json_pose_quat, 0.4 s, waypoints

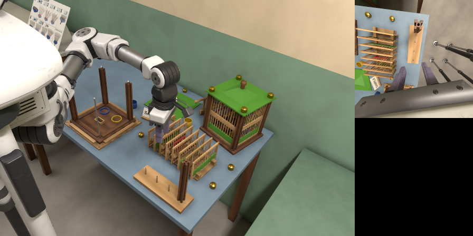R 534 -179 276, 1 0 -100, -95 -32 -1, 42. Base. Camera 13 -609 889, 63 46 -63, 63 -78 7
{"arm": {"position": [0.534, -0.179, 0.276], "rotation": [0.004, -0.813, 0.582, -0.001], "gripper": 0.042}, "base": [0.000, 0.000, 0.000]}

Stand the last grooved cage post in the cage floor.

{"arm": {"position": [0.532, -0.278, 0.259], "rotation": [0.001, -0.708, 0.706, -0.001]}}
